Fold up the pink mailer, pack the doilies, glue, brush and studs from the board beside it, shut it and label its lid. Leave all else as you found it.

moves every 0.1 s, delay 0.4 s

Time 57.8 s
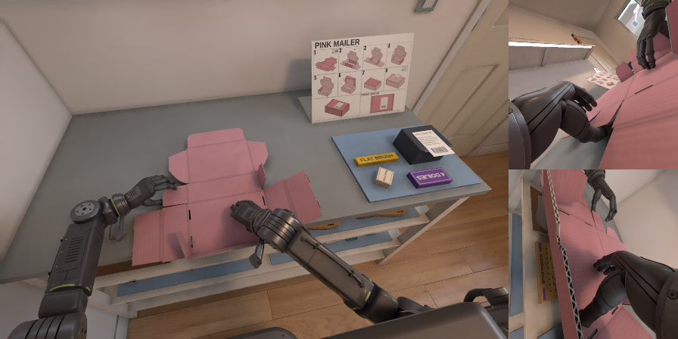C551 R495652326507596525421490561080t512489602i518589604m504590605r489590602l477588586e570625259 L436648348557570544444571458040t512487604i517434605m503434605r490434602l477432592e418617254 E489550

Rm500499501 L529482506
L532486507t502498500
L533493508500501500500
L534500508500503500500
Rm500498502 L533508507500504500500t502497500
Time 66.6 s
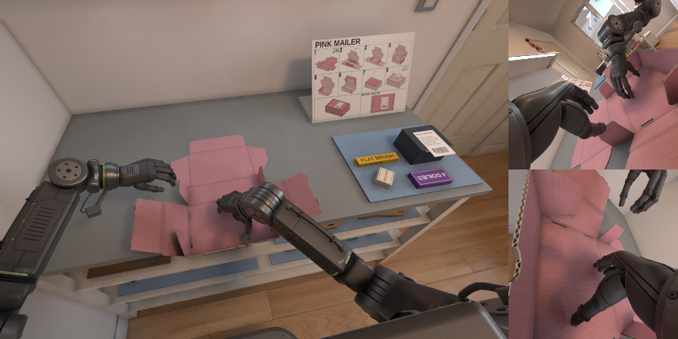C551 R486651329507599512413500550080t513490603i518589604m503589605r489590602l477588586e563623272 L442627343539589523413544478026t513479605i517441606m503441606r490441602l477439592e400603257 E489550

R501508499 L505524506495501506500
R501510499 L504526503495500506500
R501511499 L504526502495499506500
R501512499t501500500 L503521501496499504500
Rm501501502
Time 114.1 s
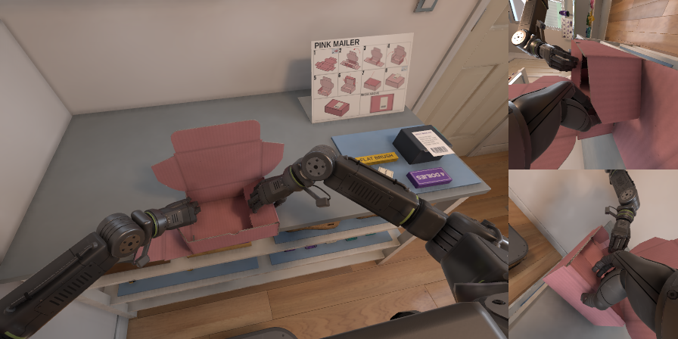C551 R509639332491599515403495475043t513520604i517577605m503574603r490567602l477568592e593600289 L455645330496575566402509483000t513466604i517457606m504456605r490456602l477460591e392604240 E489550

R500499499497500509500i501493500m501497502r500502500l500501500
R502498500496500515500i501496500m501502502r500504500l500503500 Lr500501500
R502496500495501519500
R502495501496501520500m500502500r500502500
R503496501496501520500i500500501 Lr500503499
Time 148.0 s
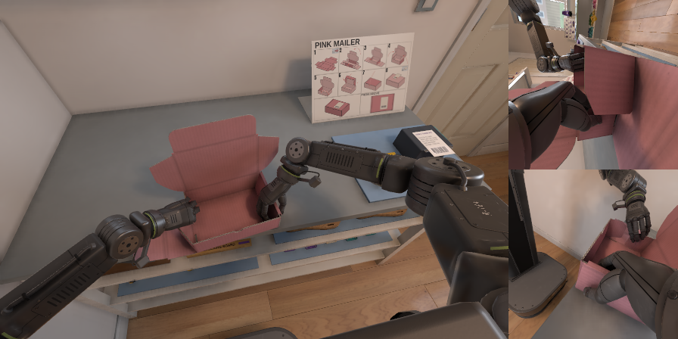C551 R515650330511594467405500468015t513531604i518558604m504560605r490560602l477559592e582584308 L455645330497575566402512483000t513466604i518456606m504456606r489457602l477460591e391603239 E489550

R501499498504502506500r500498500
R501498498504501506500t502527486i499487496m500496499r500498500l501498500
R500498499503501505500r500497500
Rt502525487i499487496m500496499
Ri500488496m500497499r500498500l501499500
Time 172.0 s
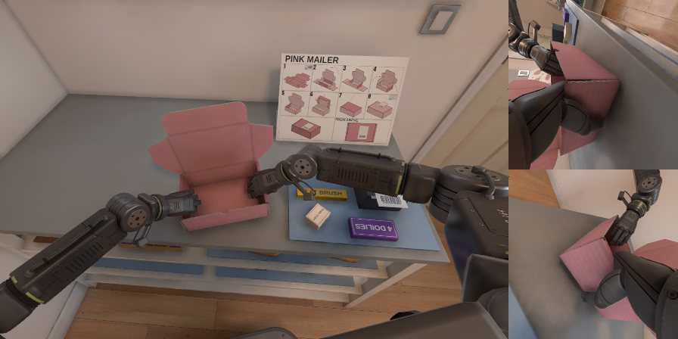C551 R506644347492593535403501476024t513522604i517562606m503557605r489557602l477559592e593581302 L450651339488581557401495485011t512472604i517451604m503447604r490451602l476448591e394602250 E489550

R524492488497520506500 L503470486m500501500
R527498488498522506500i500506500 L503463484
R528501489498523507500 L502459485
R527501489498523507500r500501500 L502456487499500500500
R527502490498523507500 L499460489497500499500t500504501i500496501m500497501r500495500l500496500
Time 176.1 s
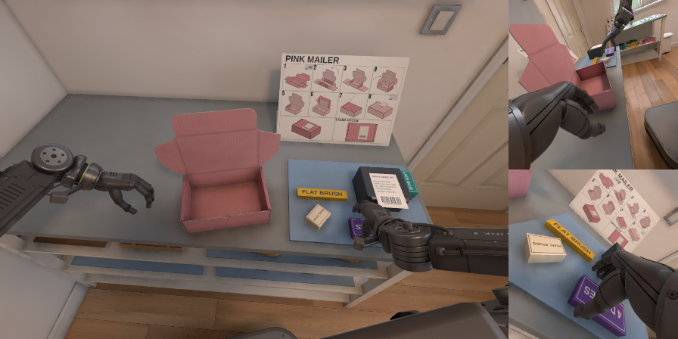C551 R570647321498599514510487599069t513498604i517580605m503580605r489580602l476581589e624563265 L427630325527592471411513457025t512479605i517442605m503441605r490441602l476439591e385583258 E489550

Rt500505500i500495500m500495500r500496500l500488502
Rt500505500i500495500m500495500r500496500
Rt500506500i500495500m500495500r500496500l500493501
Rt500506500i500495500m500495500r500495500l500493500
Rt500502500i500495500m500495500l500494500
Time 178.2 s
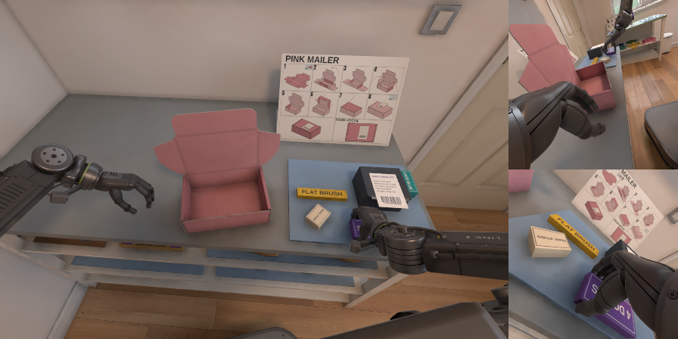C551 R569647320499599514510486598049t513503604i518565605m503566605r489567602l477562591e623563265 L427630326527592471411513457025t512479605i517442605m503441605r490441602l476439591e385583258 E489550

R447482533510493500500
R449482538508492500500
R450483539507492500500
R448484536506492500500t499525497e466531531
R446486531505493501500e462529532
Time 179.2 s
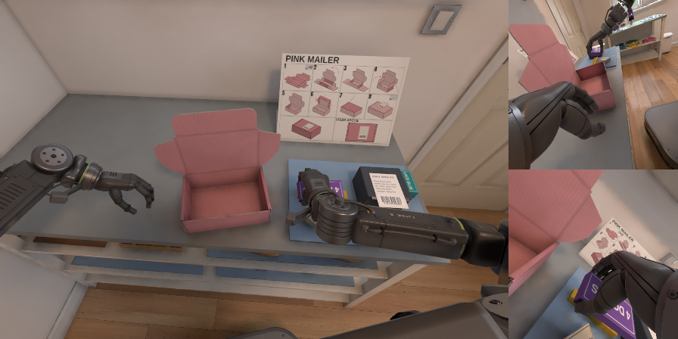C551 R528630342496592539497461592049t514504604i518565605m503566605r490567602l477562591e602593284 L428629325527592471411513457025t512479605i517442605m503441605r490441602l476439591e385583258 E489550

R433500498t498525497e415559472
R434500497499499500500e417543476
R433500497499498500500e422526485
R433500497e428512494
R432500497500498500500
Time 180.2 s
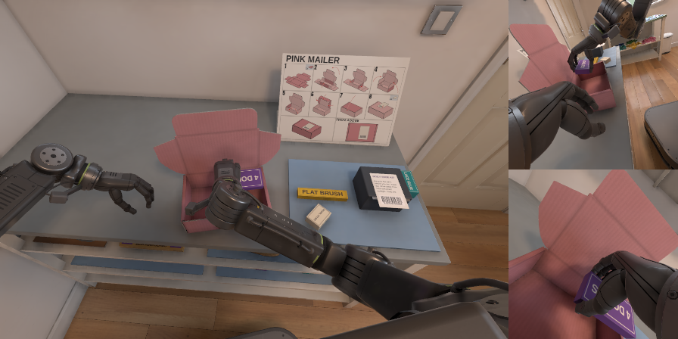C551 R476628345493592538489462592049t513504604i518565605m503566605r490567602l477562591e550620282 L428629325527592471411513457025t512479605i517442605m503441605r490441602l476439591e386583258 E489550

hold
hold
hold
hold
hold
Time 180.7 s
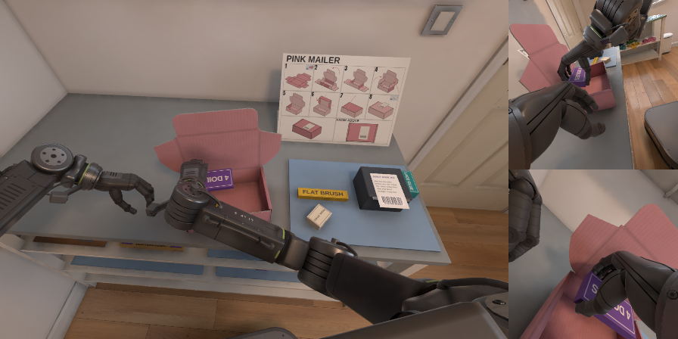C551 R458628345492592538488462592049t513504604i518565605m503566605r490567602l477562591e535616284 L428630325527592471411513457025t512479605i517442605m503441605r490441602l476439591e386583258 E489550

R502499500
hold
R502499500t497525497m501493498l501499500
hold
hold
R502516499498500499500
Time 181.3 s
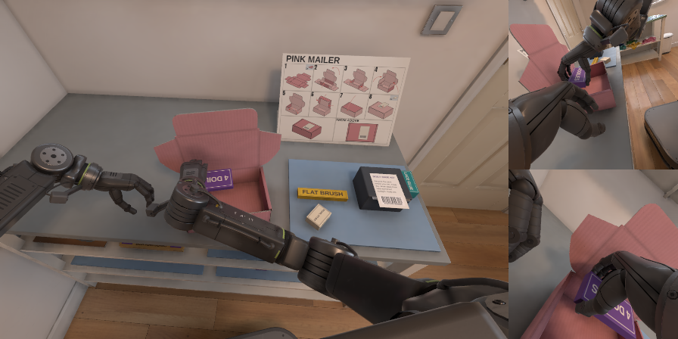C551 R458628345492592538488462592049t513504604i518565605m503566605r490567602l477562591e535616284 L428629325527592471411513457025t512479605i517442605m503441605r490441602l476439591e386583258 E489550

R503532499495500499500
R503544500493500499500
R503545500492500499500
R502539500492500499500t500525497
R501533500491500499500e496499501
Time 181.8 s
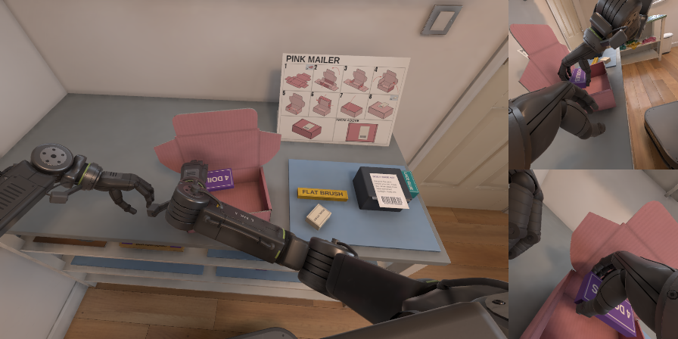C551 R458631345492593537487463592049t512504604i518565605m504566605r490567602l478563592e535616284 L428629325527592471411513457025t512479605i517442605m503441605r490441602l476439591e386583258 E489550

R501526500490500499500e496496505
R501520500490500499500t500519499i500491499m500495499r500497499l500499500e496494509
R501511500493500499500t500506500i500497500m500498500r500499500
Rt500499500i500501500m500501500r500501500l500501500
R501505499i500501500m500501500r500501500l500502500
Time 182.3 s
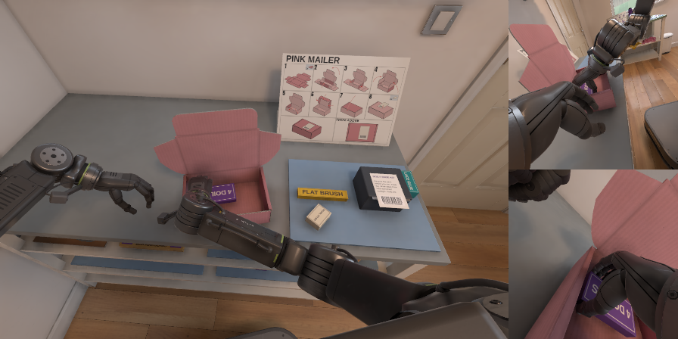C551 R459649345494597524487476596049t512504604i518565605m504566605r490567602l478563592e535617282 L428629325527592471411513457025t512479605i517442605m503441605r490441602l476439591e386583258 E489550

Rt500497500i500501500m500501500r500502500l500502500
Rt500496500i500501500m500501500r500502500l500503500
Rt500493500i500506500m500507500r500507500l500507500
Rt500492500i500509500m500509500r500508500l500511500
Ri500509500r500505500l499510499
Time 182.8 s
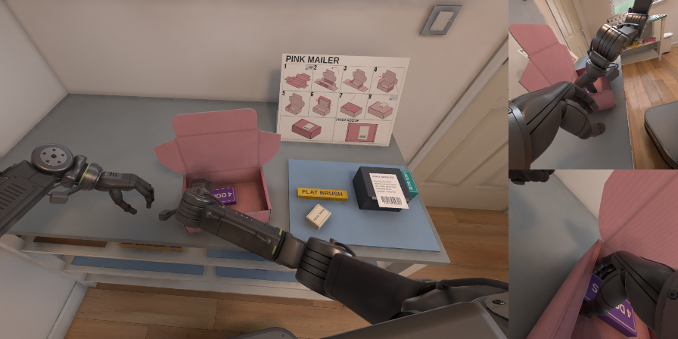C551 R459651346495598517487482598052t512503604i518568605m504569605r489569602l478565592e534616284 L428630325527592471411513457025t512479605i517442605m503441605r490441602l476439591e385583258 E489550

Rt501491500i500504500m500503500
R502502498502500500500t501490499i499500500m500499500
R502491497509500501500t501489499i500499500m500499500l500501500
R502477496516500502500t501488498i500499500
R501458496518500503500t501492498
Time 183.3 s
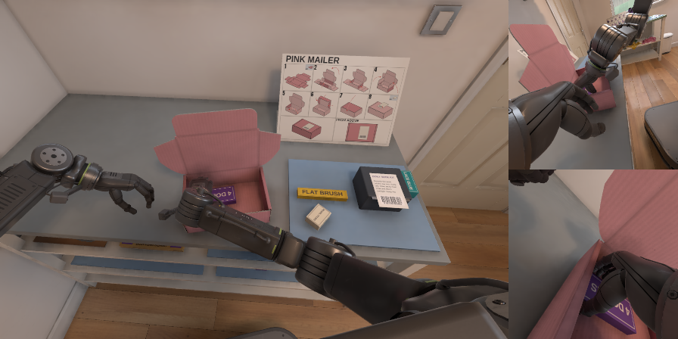C551 R458651346495598517487483598062t512503605i518578605m504578605r489577603l477577591e534616285 L428630326527592471411513457025t512479605i517442605m503441605r490441602l476439591e386583258 E489550

R503447497515500502500t500501500i500498500m500497500r500498500l500498501
R512447498510502502500t500509501i500496500m500496500r500496500l500497501
R524454500506504501500t499508501i500499500m500500499l500497501e505507490
R543469502503508501500t500509501i500497500m500499499e509515475
R559482503501511501500t499500500m500499500e514520464
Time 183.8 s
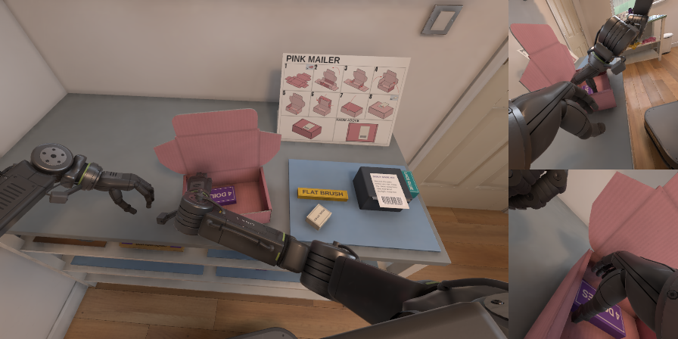C551 R459642345493595531487469594072t513492604i518577605m504577606r489577603l477578591e536617283 L428629325527592471411513457025t512479605i517442605m503441605r490441602l476439591e386583258 E489550

R570491504501513500500t500503500i500498500e520519463
R574495504500514500500e523516465
R575497504500515500500m500499500e524513469
R575498504500515500500t500502499e524510472
R574498505500515500500t500502499e522508475
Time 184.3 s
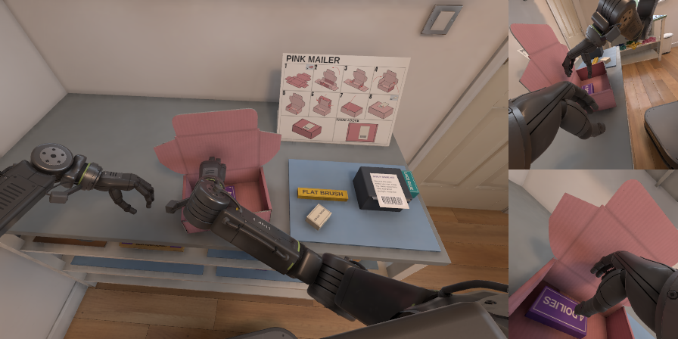C551 R473628346494593537496462593059t513501605i518573605m504574605r489573603l477575592e540621277 L428629325527592471411513457025t512479605i517442605m503441605r490441602l476439591e386583258 E489550

R574497505500516500500t500499500i500499500e519506477
R572497505500517500500t500501500i500500499e515504479
R571498505500518501500i500501500e510503482
R569498506500518501500t500502500i500501500e505503485
R568498506499519501500e499503488
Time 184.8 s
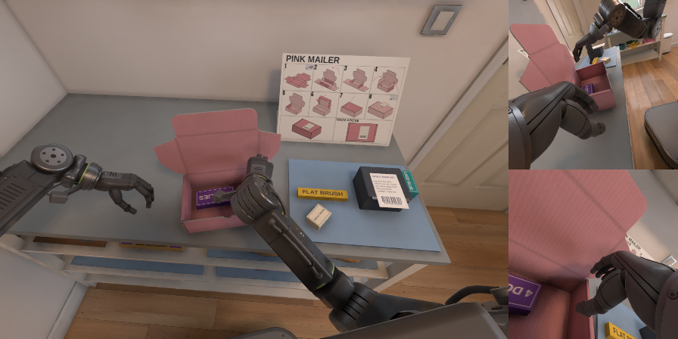C551 R502627348500593538515463592055t513505604i518573605m504573605r489573603l477575592e550626265 L428629325527592471411513457025t512479605i517442605m503441605r490441602l476439591e386583258 E489550

R566499507499520500500e493502492
R565499507499522500500e487501496
R563499507498523501500e482500501
R562500507498524501500e479498507
R560500508498524501500e477497513
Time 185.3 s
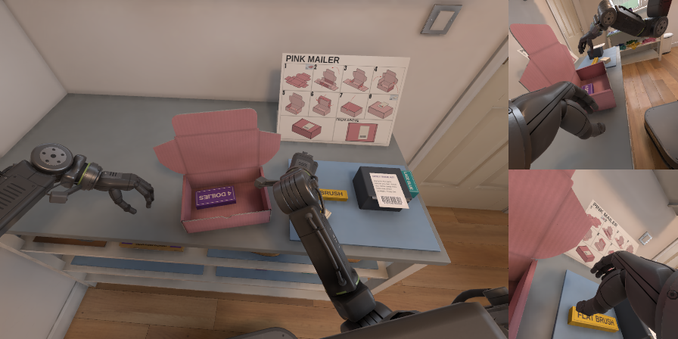C551 R533626351508593536540464585054t513506605i518573605m504573605r489573603l477575592e554628256 L428629325527592471411513457025t512479605i517442605m503441605r490441602l476439591e385583258 E489550

R559500509498525501500e476495519
R558500509498525502500e477493525
R558500509498526502500e479491530
R558500509498526501500e483489534
R557500509498526501500e488487537
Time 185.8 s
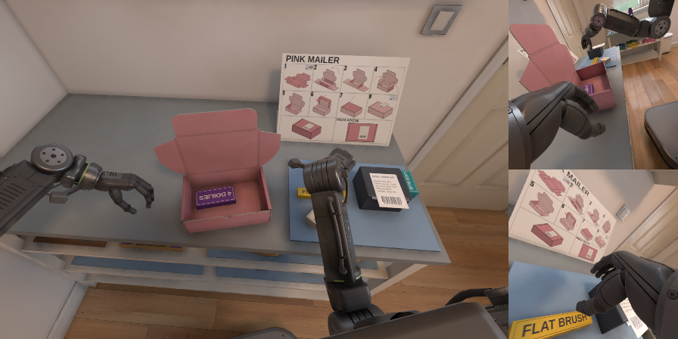C551 R559626355516594529566468568054t513506605i518573605m504573605r489573603l477575592e546627259 L428629325527592471411513457025t512479605i517442605m503441605r490441602l476439591e385583258 E489550

R557500509498526501500e493484540
R557500509498526502500e498481543
R558500509498526502500e503479545
R558500509497525502500e508476546
R558500509497525502500e512472547
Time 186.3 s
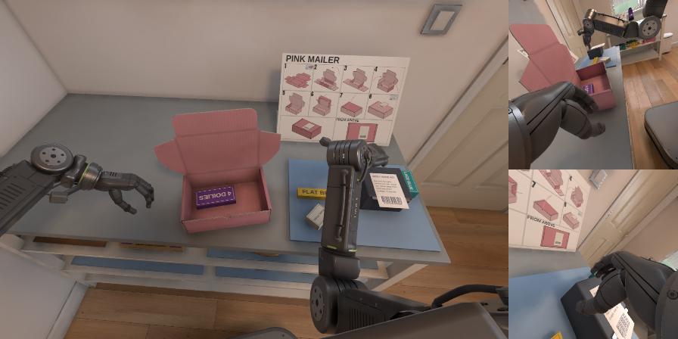C551 R580626358522596520585471544054t513506605i518573605m504573605r489573603l477575592e540624269 L428629325527592471411513457025t512479605i517442605m503441605r490441602l476439591e385583258 E489550

R558499509498525501500e512466549
R558499509498526501500e513460551
R554499509498524501500e517456549
R538499506499517501500e515466535
R520499503e509480519
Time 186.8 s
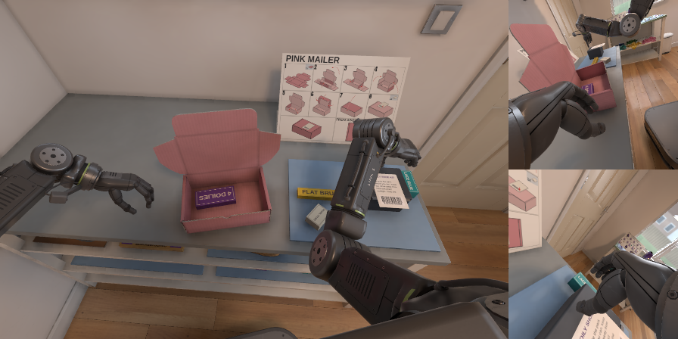C551 R604627362524597508596476512054t513506605i518573605m504573605r489573603l477575592e541616287 L428629325527592471411513457025t512479605i517442605m503441605r490441602l476439591e385583257 E489550

hold
R502499499500501500500
hold
hold
hold
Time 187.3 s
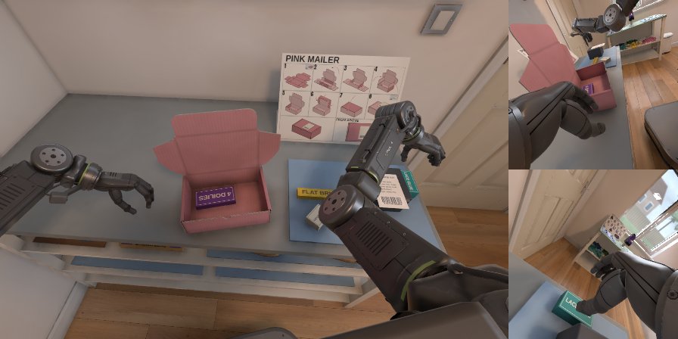C551 R620627365523597500596477487054t513506605i518573605m504573605r489573603l477575592e547602303 L428629325527592471411513457025t512479605i517442605m503441605r490441602l476439591e385583257 E489550

R501513499501499505500e499496504
R502527499501499510500e501494505
R502538499502499512500e505496504
R501539500502500511500
R501534499501500507500
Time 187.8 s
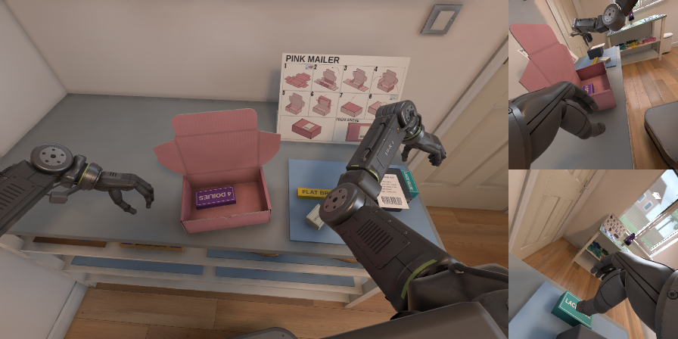C551 R620627365523597499596477487054t513506605i518573605m504573605r489573603l477575592e547601304 L428629325527592471411513457025t512479605i517442605m503441605r490441602l476439591e385583257 E489550

R501528499501500505500
R501523498
R500520499
R500514499500500500500
R500507499
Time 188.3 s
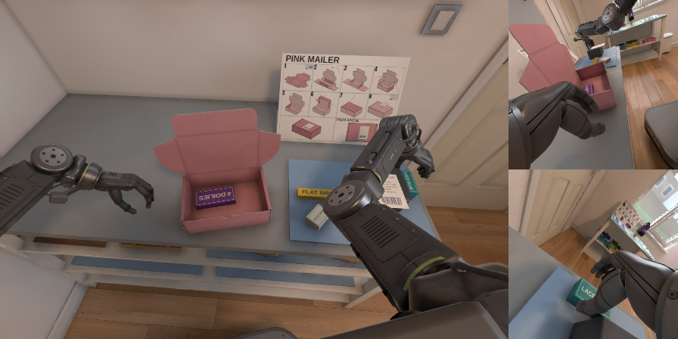C551 R620642365509600501599491487054t513506605i518573605m504573605r489573603l477575592e549600305 L428629325527592471411513457025t512479605i517442605m503441605r490441602l476439591e385583257 E489550

hold
Rt500503500i500497500m500497500r500498500l500497500
Rt500505500i500495500m500495500r500495500l500495500
Ri500495500m500495500
Rt500504500i500495500m500495500r500495500l499496500
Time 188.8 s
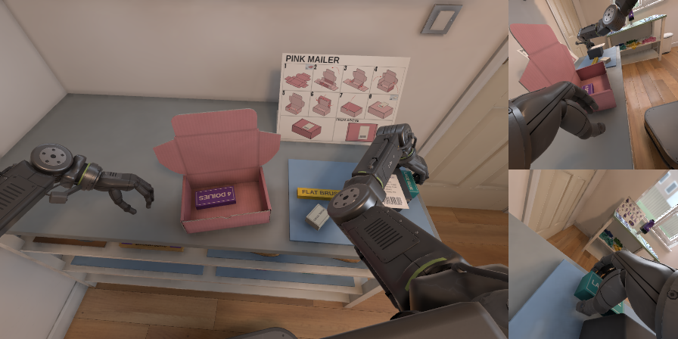C551 R621648365508600501599492487054t513506605i518573605m504573605r489573603l477575592e551601304 L428629325527592471411513457025t512479605i517442605m503441605r490441602l476439591e385583257 E489550

Rt500504500i500495500m500495500r500495500l499495500
Rt500504500i500495500m500495500r500495500l500495500
Rt500504500i500495500m500495500r500495500l500495500
Rt500504500i500495500m499500500r500494500l500495500
Ri500498500m500499500r500494500l500495500
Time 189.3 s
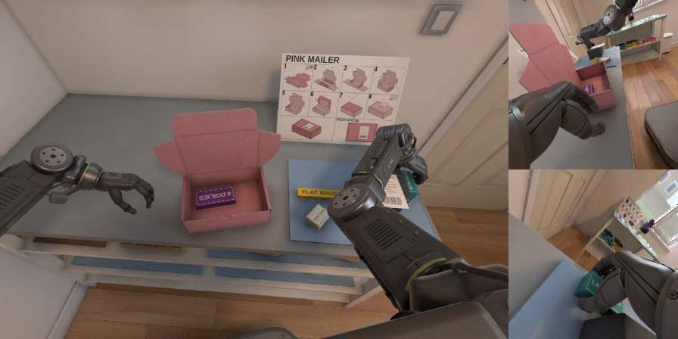C551 R621648365508600501599492487043t513511605i518567605m504566605r489568603l477569592e551601304 L428629325527592471411513457025t512479605i517442605m503441605r490441602l476439591e385583257 E489550

Rt501515497i500494499m500497499r500498499
Rt501526493i500489497m500494498r500496499l500499500
Rt501529492i500487497m500493498l500499500
R500497499t500528492i500485496m500492498
R501485500500500499500r501496499l501498500
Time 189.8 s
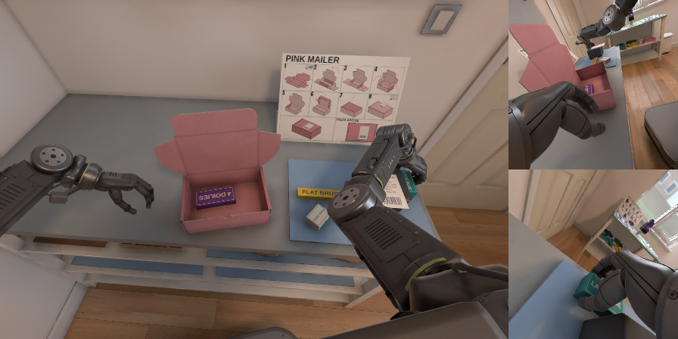C551 R621648365508600502599492487038t513512605i518562605m503563605r489561603l477562592e551601304 L428629325527592471411513457025t512479605i517442605m503441605r490441602l476439591e385583257 E489550

R501470500500500497500
R500454500499500492500
R498445499498500487500
R494442498498499483500
R490445497498497481500
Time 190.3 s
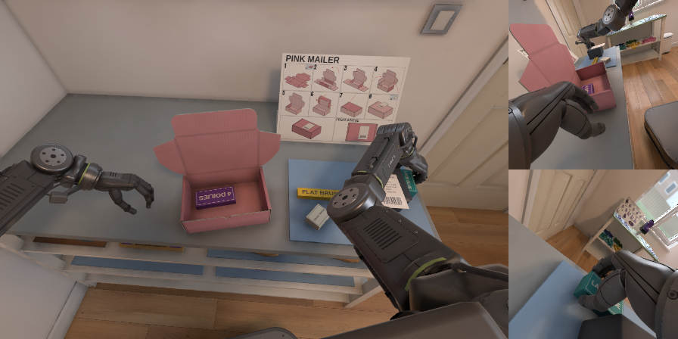C551 R621644365509600502599491487034t514515605i518562605m503562605r489561602l477561592e550601304 L428629325527592471411513457025t512479605i517442605m503441605r490441602l476439591e385583257 E489550

R480458494499492484500e478514485
R469472492500487488500e479524474
R458486490501482493500e482532464
R451496489501479497500e486535457
R447502488500477499500e492535454
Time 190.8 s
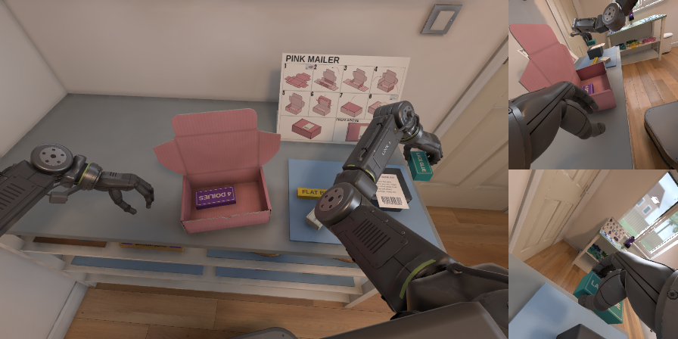C551 R619624365528596500595472490034t514515605i518562605m503562605r490561602l477561592e545601304 L428629325527592471411513457025t512479605i517442605m503441605r490441602l476439591e385583257 E489550

R446503488500476499500t499528492l501499500e498532454
R445504488500476500500e504529454
R445504489500475500500e508525456
R446505488500475500500e509521458
R446504488500475500500e509517461
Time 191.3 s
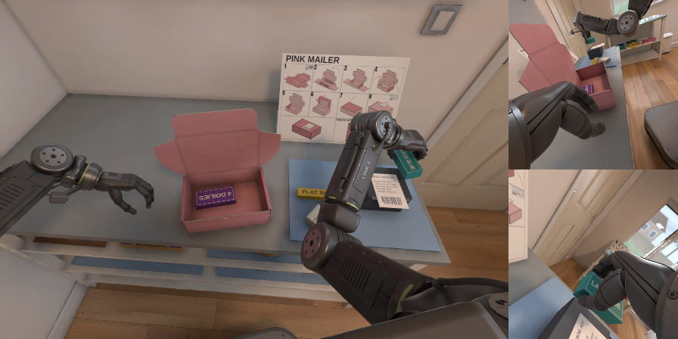C551 R599619361535593511591463518034t514515605i518562605m503562605r490561602l477561592e537616286 L428629325527592471411513457025t512479605i517442605m503441605r490441602l476439591e385583257 E489550

R446504488500476500500e509514464
R446504488500476500500e511512467
R446504489501476500500e514510470
R447504489501475500500e517508473
R447504489500475500500e513506476
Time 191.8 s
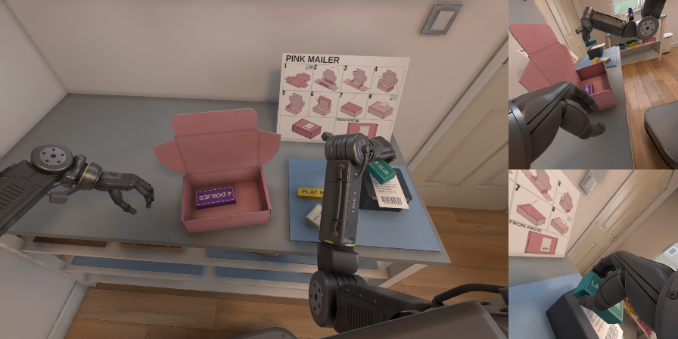C551 R579620358531592522581462545034t514515605i518562605m503562605r490561602l477561592e540623272 L428629325527592471411513457025t512479605i517442605m503441605r490441602l476439591e385583258 E489550

R447504488500475500500t498528492i499486497l500499500e508505478
R446504488500476500500e504503480
R445504488500476501500
R444504487500476500500
R444505486500476500500
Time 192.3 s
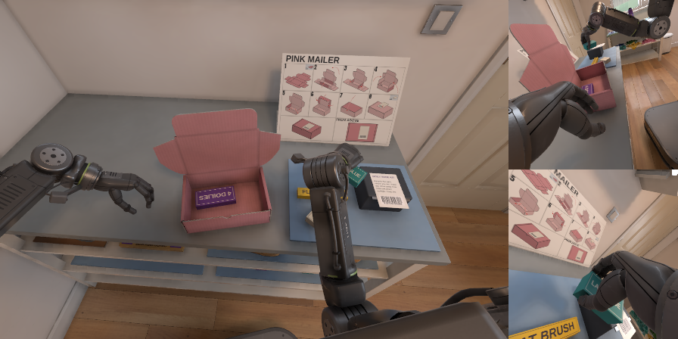C551 R556622354523592532561461569034t514515605i518562605m503562605r490561602l477561592e545627259 L428629325527592471411513457025t512479605i517442605m503441605r490441602l476439591e385583258 E489550

R442505484500477500500e505502490
R441506483500478501500e506501493
R439506482499478501500
R438506481499478500500
R436507480499479500500e494500499
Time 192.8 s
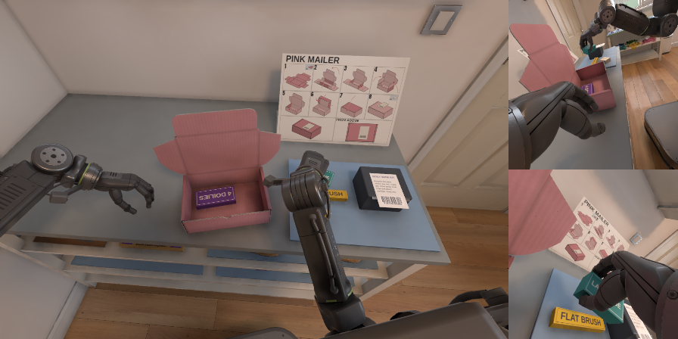C551 R533623350512592538534460585034t513515605i517562605m503562605r490561602l477561592e545628251 L428630325527592471411513457025t512479605i517442605m503441605r490441602l476439591e386583258 E489550

R435507479499479500500e501500508
R435507479499479500500e501499512
R439507480499480500500e496499511
R457505485499486500500e494499507
R477503491499492501500e496499504
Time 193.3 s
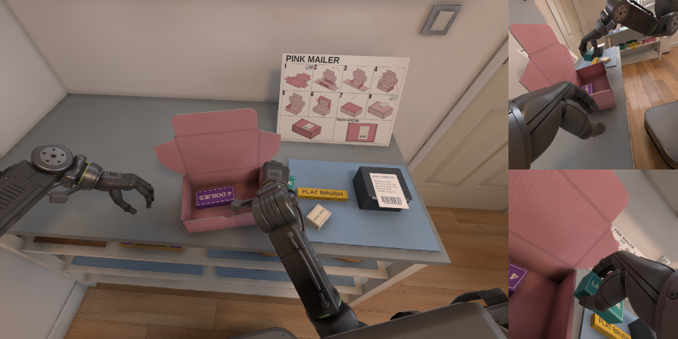C551 R506626342500592539507461592034t513515605i517562605m503562605r490561602l477561592e545629249 L428629325527592471411513457025t512479605i517442605m503441605r490441602l476439591e386583258 E489550

Re499499502
hold
hold
hold
R500513500493499499500
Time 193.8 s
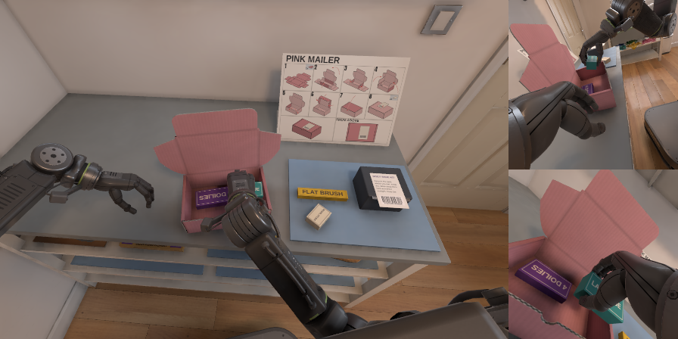C551 R487628337492592538488462592034t513515605i517562605m503562605r490561602l477561592e544628252 L428629325527592471411513457025t512479605i517442605m503441605r490441602l476439591e386583258 E489550

R500526501486498498500
R501536502481498497500e496498515
R501538502480498496500e503498523
R502535501482498497500e504497522
R502531500485499497500e502498516
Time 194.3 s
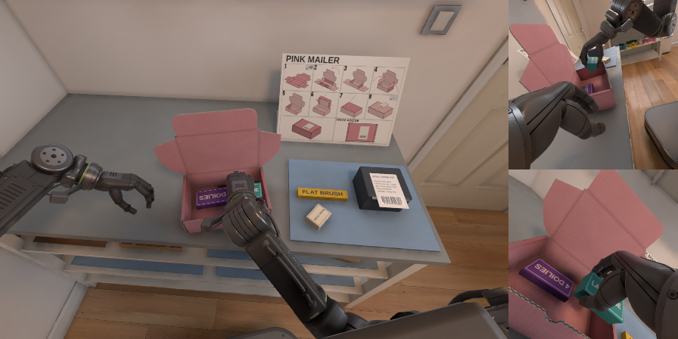C551 R487630336492594534487465593034t513515605i517562605m503562605r490561602l477561592e544628252 L428630325527592471411513457025t512479605i517442605m503441605r490441602l476439591e386583258 E489550

R502525498489499498500
R501520498493500499500t499521495i500489498m501494499r500498500l501499500
R501512498496500500500t499507499i500496500m500498500r500499500l500499500
R501506499498500500500t500499500i500501500m500501500r500501500l500501500
Rt500499500r500501500
